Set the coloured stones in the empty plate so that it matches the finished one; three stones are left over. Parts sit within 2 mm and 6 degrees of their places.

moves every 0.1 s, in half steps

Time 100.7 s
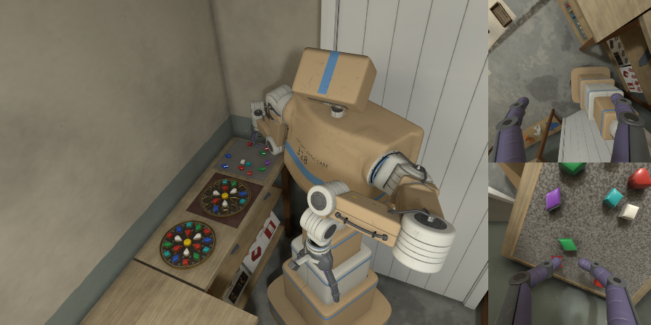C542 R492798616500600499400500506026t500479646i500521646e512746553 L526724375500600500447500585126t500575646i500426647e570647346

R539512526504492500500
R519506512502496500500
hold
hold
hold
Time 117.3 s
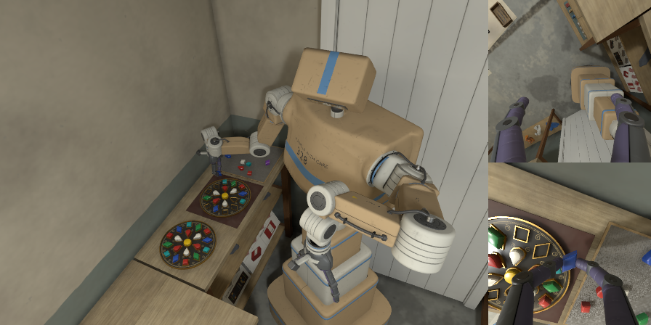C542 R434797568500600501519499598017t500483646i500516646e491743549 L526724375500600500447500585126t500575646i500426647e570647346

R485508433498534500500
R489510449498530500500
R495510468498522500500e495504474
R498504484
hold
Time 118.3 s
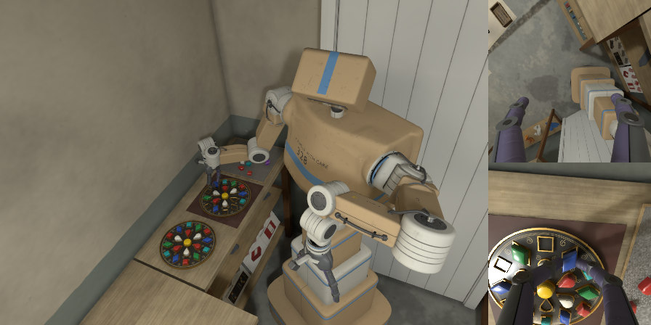C542 R431802554500600499543501590017t500483646i500516646e489744541 L526724375500600500447500585126t500575646i500426647e570647346

R502514500t500508497i500488496
R502510500t500503499i500496499
Rt500499500i500501500
Rt500497500i500503500
Rt500496500i500503500
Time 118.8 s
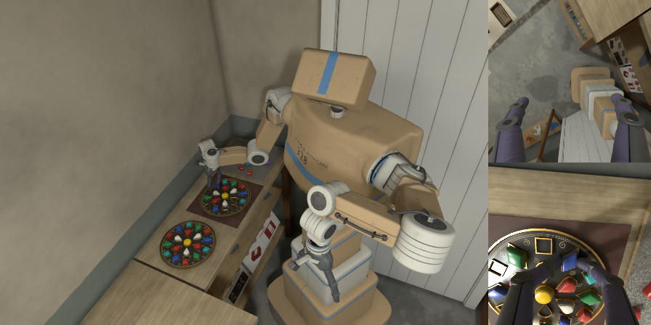C542 R431805554500600499543501590022t500480646i500519647e489744538 L526724375500600500447500585126t500575646i500426647e570647346

hold
R502498500t500499500i500503500
R502496500
R502484500t500499500
R502472502t500499500
R507462505500496500500
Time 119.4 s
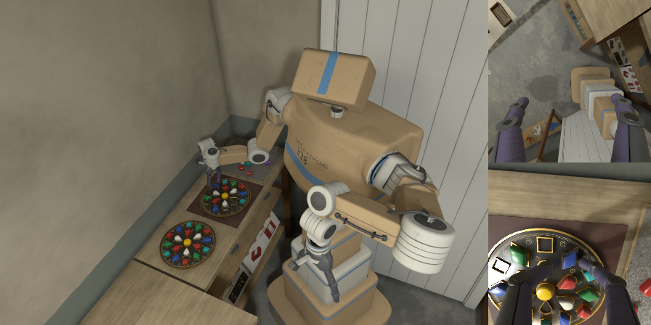C542 R431803554500600500543500590027t500478646i500522647e489744541 L526724375500600500447500585126t500575646i500426647e570647346

R515458513500490500500
R531466527500482500500
R549482543498478500500
R564492558498476500500
R573498567500474500500
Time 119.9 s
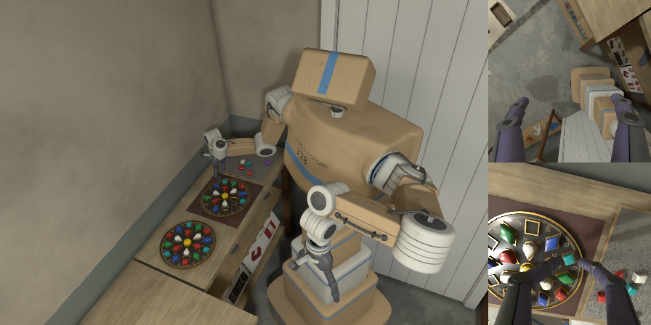C542 R440796563500600499529501596028t500477646i500522647e499745551 L526724375500600500447500585126t500575646i500426647e570647346

R577502571500474500500
R578506573500474498500
R571512565502474498500
R560516554502476500500
R544516540502480500500
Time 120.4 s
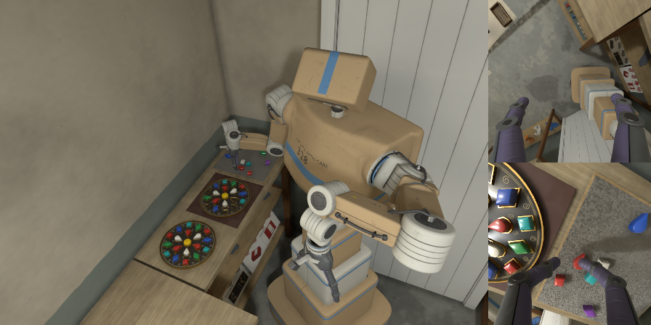C542 R458798580500600499506501600028t500477646i500522647e511747551 L526724375500600500447500585126t500575646i500426647e570647346

R529512527502484500500
R516506515
R506500503500496498500
R502498500
R502498500500500500500
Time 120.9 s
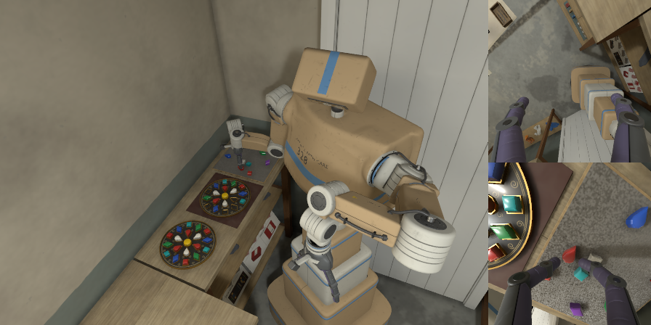C542 R462800584500600499498501600028t500477646i500522647e512747550 L526724375500600500447500585126t500575646i500426647e570647346

hold
R502500500
R502510498
R502520498502500502500
R502522498
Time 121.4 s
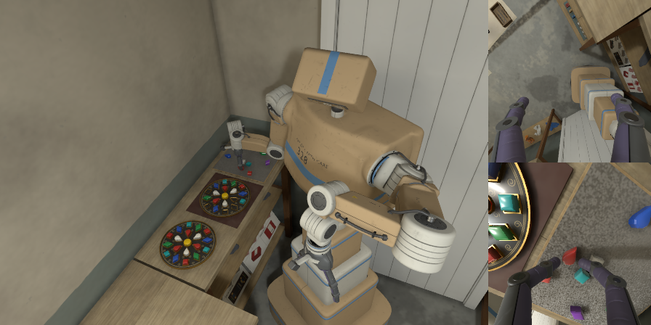C542 R462803584500600500498500600028t500477646i500522647e511748547 L526724375500600500447500585126t500575646i500426647e570647346

R500516498t500504500i500494499
R500508500
R502504502t500504500i500495500
Rt500499500i500499500
Rt500504499i500494498
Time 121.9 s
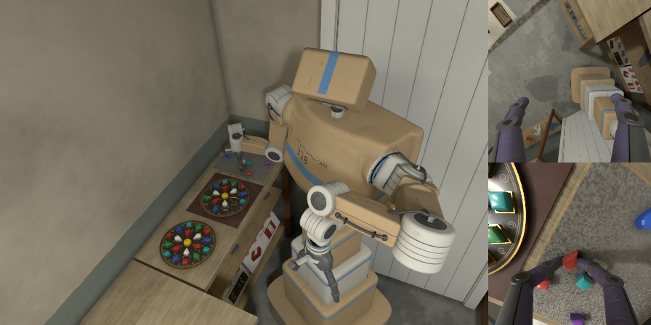C542 R462806584500600500498500600021t500480646i500518647e510748544 L526724375500600500447500585126t500575646i500426647e570647346

Rt500508497i500488495
Rt500512496i500485494
R502494500
R502484500i500485494
R500472500
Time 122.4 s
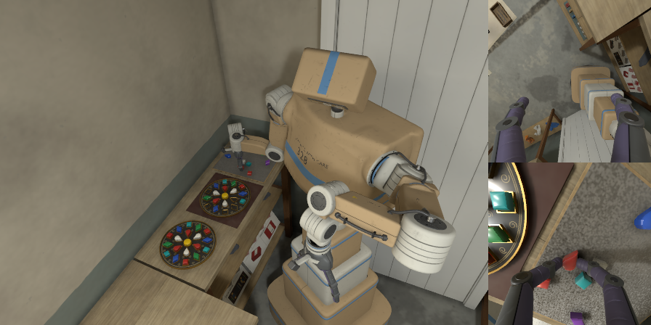C542 R462805584500600501498499600018t500482646i500517646e511748545 L526724375500600500447500585126t500575646i500426647e570647346

R497462494
R492458485
R484466463
R474478440498498500500
R468490419e495496509
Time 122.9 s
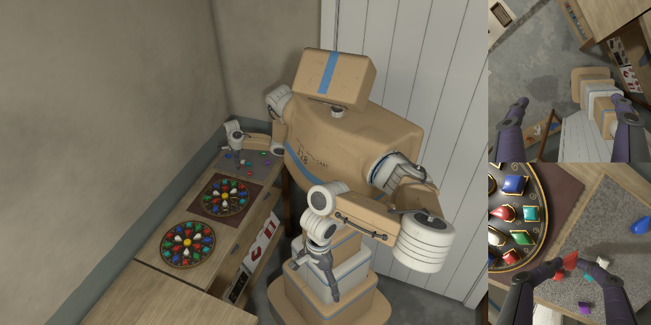C542 R458797576500600501497499600018t500482646i500517646e514747552 L526724375500600500447500585126t500575646i500426647e570647346

R468496405498498500500e492498505
R475496396498498500500e492500499
R481496393498498500500
R491496394
R497498394498498500500
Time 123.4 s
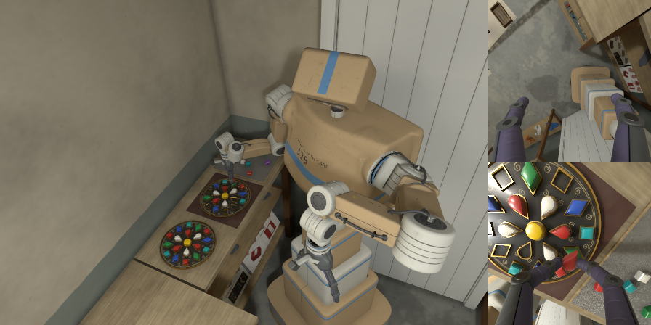C542 R452796550500600501496499600018t500482646i500517646e513746552 L526724375500600500447500585126t500575646i500426647e570647346

R504504403
R509508415
R510510437498498500500
R508510461
R506506481
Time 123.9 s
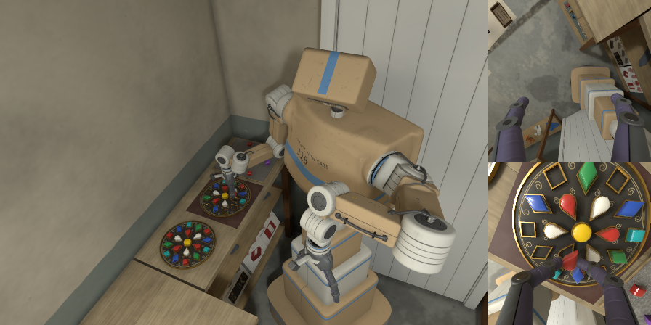C542 R454799531501600501494499600018t500482646i500517646e512747549 L526724375500600500447500585126t500575646i500426647e570647346

hold
R500498500498500502500
hold
hold
R500508500
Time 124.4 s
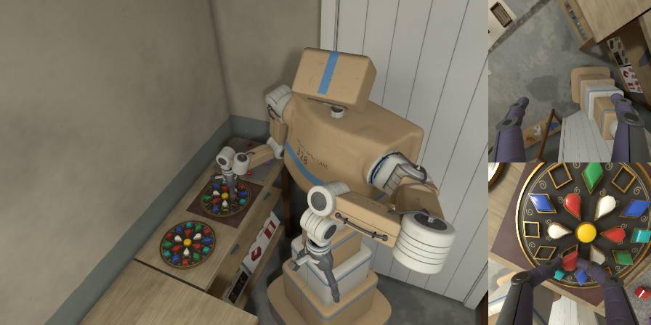C542 R454799530500600500494500600018t500482646i500517646e512747549 L526724375500600500447500585126t500575646i500426647e570647346

R500520500500498500500
R502522500
R502516500t500508497i500489496
R500510502500500500500t500503499i500496499
Rt500499500i500501500
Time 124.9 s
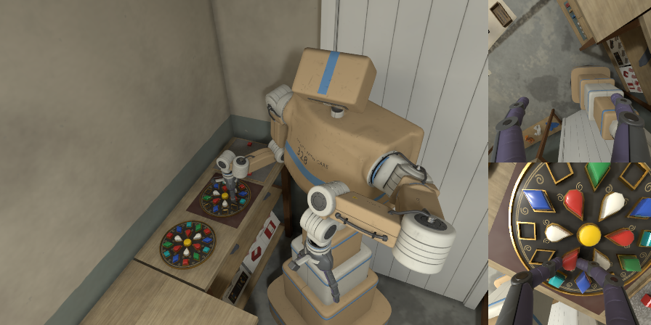C542 R454804530500600500493500600019t500482646i500517646e514749543 L526724375500600500447500585126t500575646i500426647e570647346

Rt500497500i500503500
Rt500497500
hold
Ri500502500
Rt500499500
R502486500i500502500
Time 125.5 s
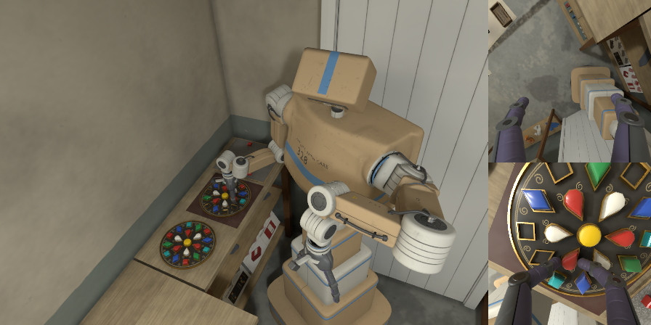C542 R454805530500600500493500600026t500478646i500521646e514749543 L526724375500600500447500585126t500575646i500426647e570647346

R502472502
R501462510
R500458520500502500500
R496470545t500503499i500495499
R495484569500502500500t500499500i500501500
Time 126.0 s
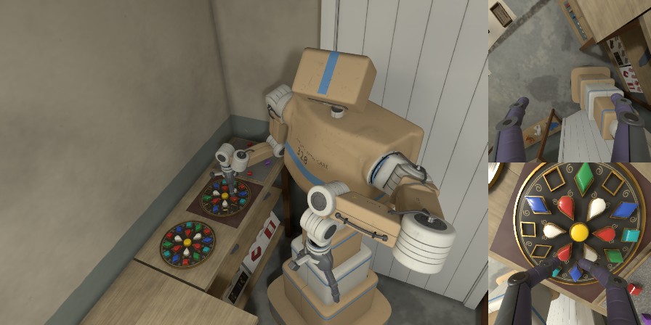C542 R453796534500600500494500600027t500478646i500521646e512747551 L526724375500600500447500585126t500575646i500426647e570647346

R497494593t500504499i500495499
R503496606500504500500t500498501i500502501
R509498614t500503499i500495499
R517498613t500499501i500502501e499498512
R525498612502502500500
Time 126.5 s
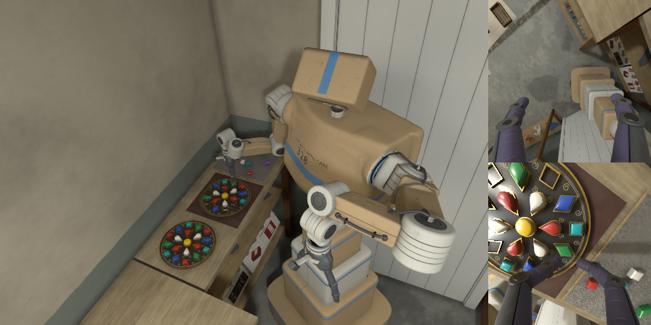C542 R454796561500600499496501600022t500480645i500518646e514747552 L526724375500600500447500585126t500575646i500426647e570647346

R535498611
R547498606502504500500
R554498599
R564498596
R572500591502502498500
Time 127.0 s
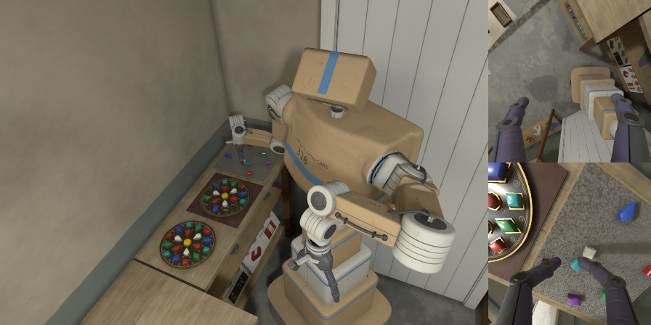C542 R466796588499600499499501600026t500479646i500521647e515746554 L526724375500600500447500585126t500575646i500426647e570647346

R579502585
R582506578502502500500
R581512568502504500500
R572516553
R556516539
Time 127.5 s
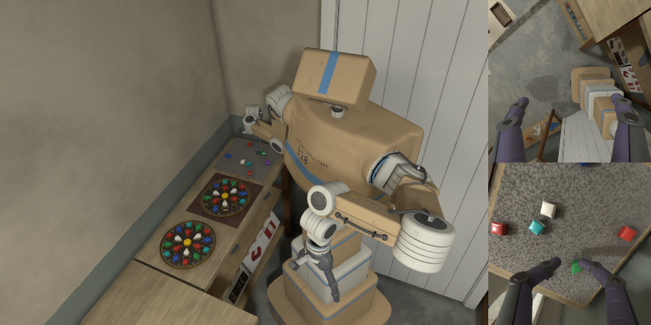C542 R486798607499600498501502600026t500479646i500521647e516746555 L526724375500600500447500585126t500575646i500426647e570647346

R538512522
R519506510
R508502503502502498500
hold
hold
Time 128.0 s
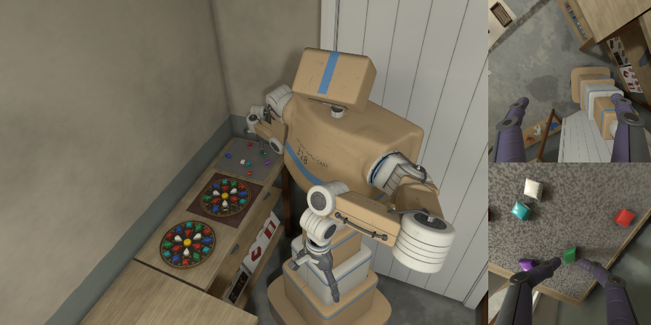C542 R491801610500600499502501600026t500479646i500521647e516746554 L526724375500600500447500585126t500575646i500426647e570647346

R502510500
R502520500502500502500
R500522500
R500516500t500505500i500495500
R502508500
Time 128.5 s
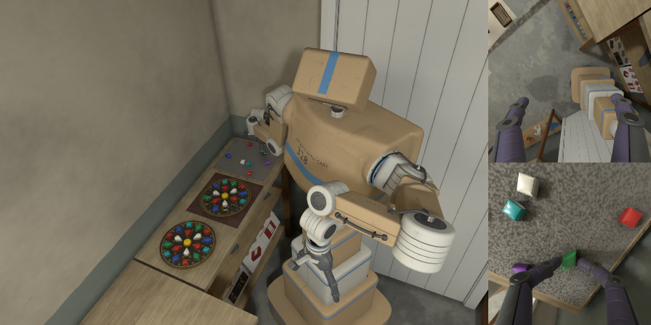C542 R490805610500600500502500600024t500479646i500520647e512747552 L526724375500600500447500585126t500575646i500426647e570647346

Rt500505500i500495500
R502500500t500501499i500498499
Rt500505498i500492497
Rt500509496i500486494
Rt500511496i500484494
R502496500
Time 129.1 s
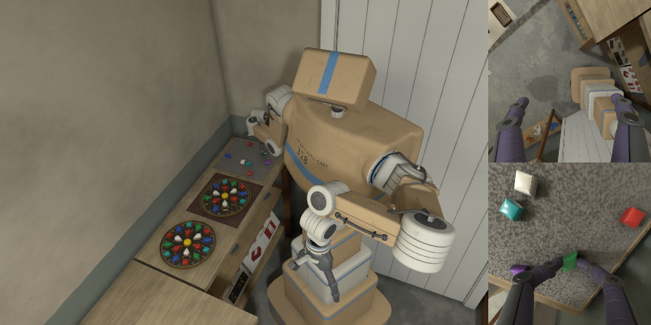C542 R491806610500600500502500600017t500483646i500517646e511747552 L526724375500600500447500585126t500575646i500426647e570647346

R502484500
R502472500500502500500
R496462498500504500500
R485458491500506500500
R463466476498508500500
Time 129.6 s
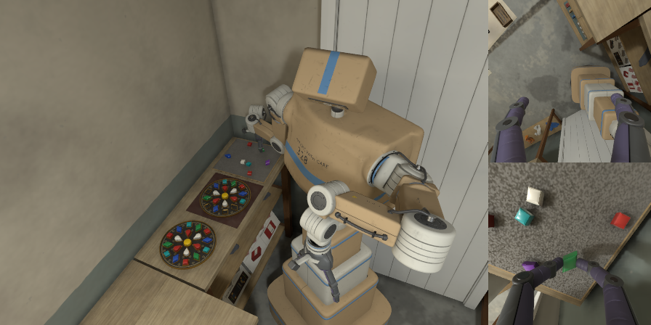C542 R488798609500600501505499600017t500483646i500517646e517746554 L526724375500600500447500585126t500575646i500426647e570647346

R444480459498510500500
R426490445500510500500e495496509
R417494432500512502500
R418496422498512502500
R421496417498512502500
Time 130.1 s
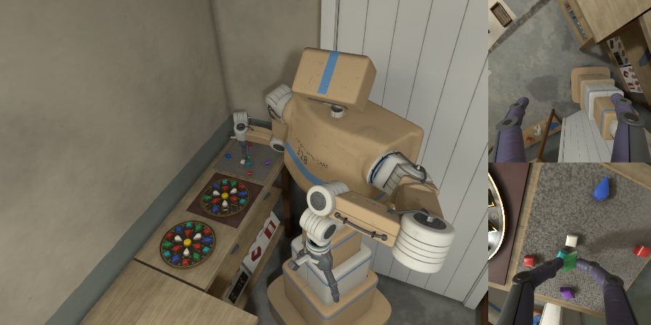C542 R470796594501600501514499599017t500483646i500517646e516745556 L526724375500600500447500585126t500575646i500426647e570647346

R429498411498512502500
R436498406498512502500e482506484
R444496399498510502500
R453496394498510502500
R465496391498512500500
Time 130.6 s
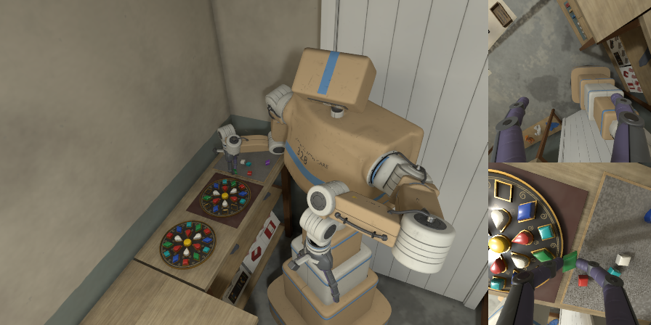C542 R453797566500600500525499597017t500483646i500517646e512746554 L526724375500600500447500585126t500575646i500426647e570647346

R475496390498512500500
R485496389498512502500
R493496386498512502500
R500498383498512502500
R509498387498512500500
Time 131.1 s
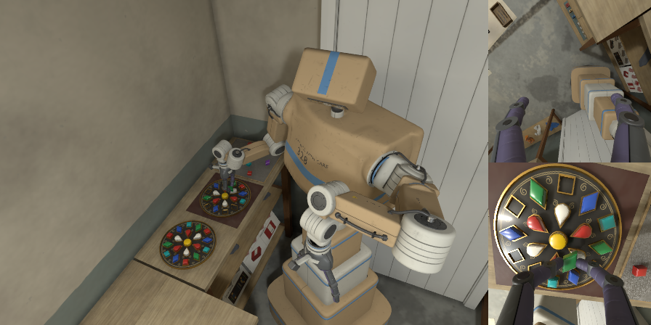C542 R450797536500600501535499593017t500483646i500517646e508746553 L526724375500600500447500585126t500575646i500426647e570647346

R514502398498512500500
R517506410498512500500
R515510434496510502500
R512510457
R506506479498504500500
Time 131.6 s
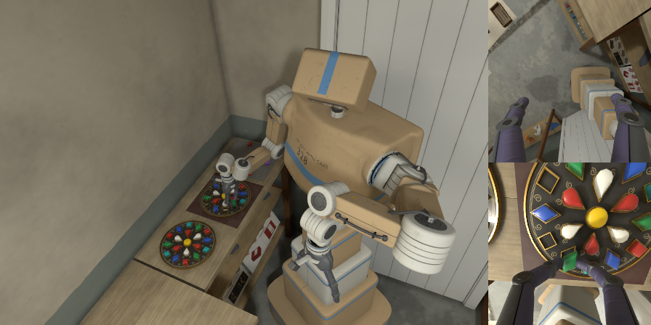C542 R454799518500600500543500590017t500483646i500517646e507747549 L526724375500600500447500585126t500575646i500426647e570647346

hold
hold
hold
hold
R500508500
R502518500
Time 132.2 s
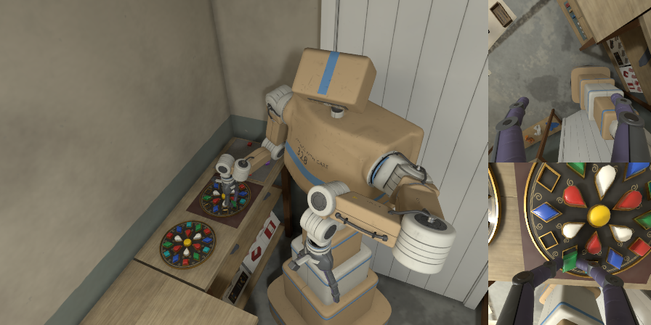C542 R454800518500600499544500590017t500483646i500517646e507747547 L526724375500600500447500585126t500575646i500426647e570647346

R502522500
R502518500t500508497i500489496
R500510502t500503499i500496499
R502504502t500499500i500501500
Rt500497500i500503500
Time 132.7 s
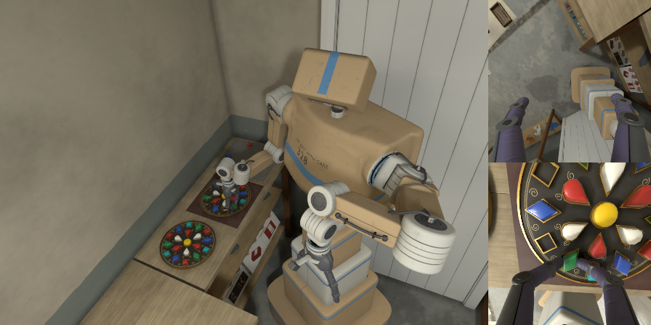C542 R454805517500600499544500590019t500482646i500518646e509749543 L526724375500600500447500585126t500575646i500426647e570647346

Rt500497500i500503500
hold
Rt500498500
R500496502i500501500
R500486502
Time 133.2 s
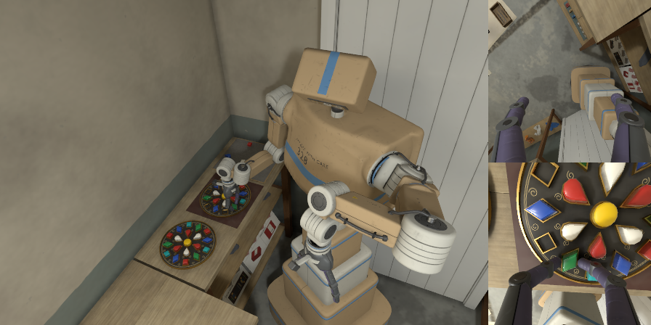C542 R454805518500600500544500590025t500479646i500521646e509749543 L526724375500600500447500585126t500575646i500426647e570647346

R500472502t500499500i500501500
R501462508500498500500
R500458518500496500500t500501500i500499500
R498470538500494500500t500504499i500494498
R498482561500492500500t500499500i500499500e505492526
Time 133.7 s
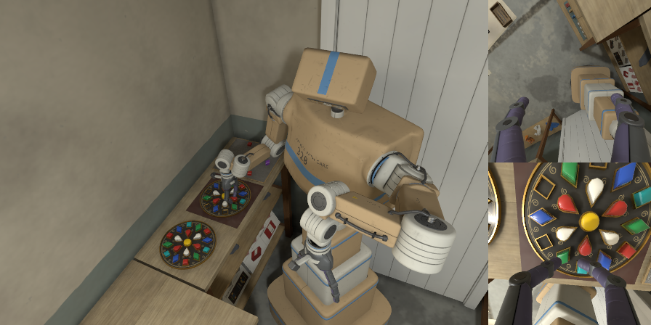C542 R453796523500600500541500591022t500480645i500519646e506746551 L526724375500600500447500585126t500575646i500426647e570647346

R502492578500492500500t500503499i500495499e516494522
R505496594500492500500t500499501i500502501e524496520
R514498597500490500500
R520500596500490500500e537500504
R530500595502492500500e542502496
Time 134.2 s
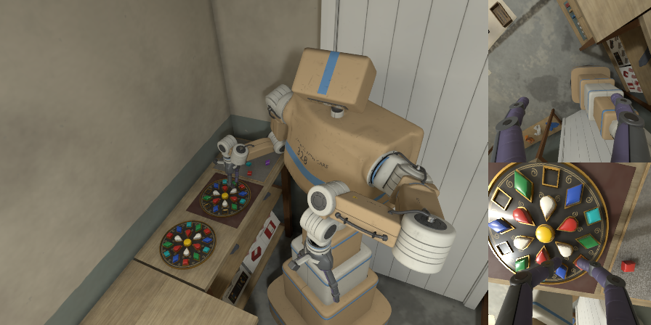C542 R456796547500600498533502594024t500479646i500520646e514745555 L526724375500600500447500585126t500575646i500426647e570647346

R537500591502492500500e542502496
R547502588502492500500e540500496
R553508583502492500500
R554514573502492500500
R548516561502490500500
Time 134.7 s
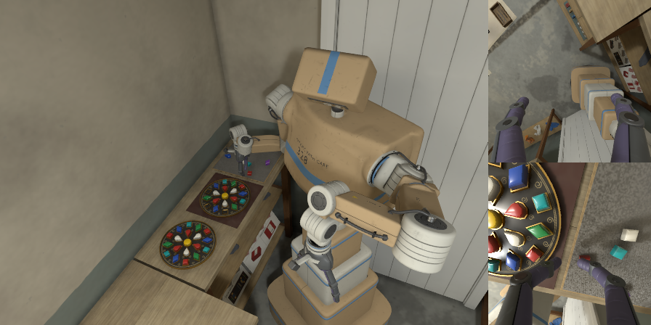C542 R468798568499600498526502597024t500479646i500520646e524746552 L526724375500600500447500585126t500575646i500426647e570647346

R539516544502492498500
R527514527502494498500
R515508513
hold
R502498500
